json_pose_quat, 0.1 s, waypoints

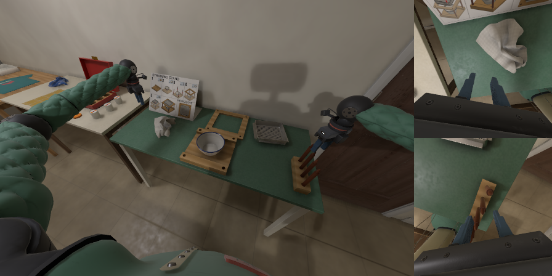R 619 -429 207, 0 0 -100, 40 -92 0, 45. L 880 565 202, 0 0 -100, -58 -81 0, 35. Base. Camera 143 12 683, 69 10 -71, 15 -99 0
{"right": {"position": [0.619, -0.429, 0.207], "rotation": [0.000, 0.979, 0.204, 0.000], "gripper": 0.045}, "left": {"position": [0.880, 0.565, 0.202], "rotation": [0.002, -0.953, 0.304, 0.001], "gripper": 0.035}, "base": [0.000, 0.000, 0.000]}

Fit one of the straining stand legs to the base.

{"right": {"position": [0.618, -0.429, 0.201]}, "left": {"position": [0.880, 0.564, 0.203]}, "base": [0.001, 0.000, 0.000]}
